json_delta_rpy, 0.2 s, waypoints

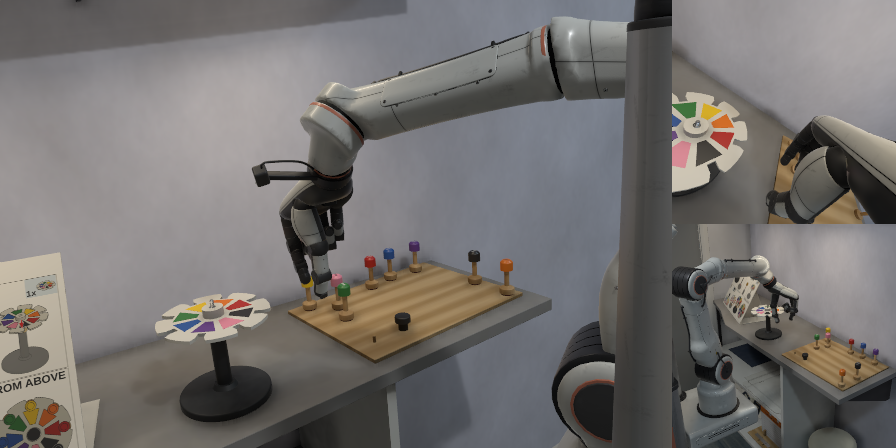R 497 138 153, -1 -1 -100, 99 -17 -1, 30, tips 22 30 177, 22 101 178, 9 62 105, -14 57 93, -30 55 84. Base. Camera -257 548 469, 82 -51 -26, -55 -83 -10

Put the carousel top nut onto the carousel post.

{"arm": {"position": {"x": -1.5, "y": -29.1, "z": -10.6}, "rotation": {"roll": 0.0, "pitch": -0.6, "yaw": 10.3}, "grip": 0.19, "thumb": {"thumb_x": 0.1, "thumb_y": 3.4, "thumb_z": 0.0}, "index": {"index_x": -0.1, "index_y": -2.0, "index_z": 0.0}, "middle": {"middle_x": -0.1, "middle_y": 0.0, "middle_z": -0.4}, "ring": {"ring_x": -0.1, "ring_y": 0.0, "ring_z": 0.0}, "little": {"little_x": 0.4, "little_y": 0.0, "little_z": 0.1}}, "base": {"forward": 0.0, "left": 0.2, "turn_left": 0.0}}
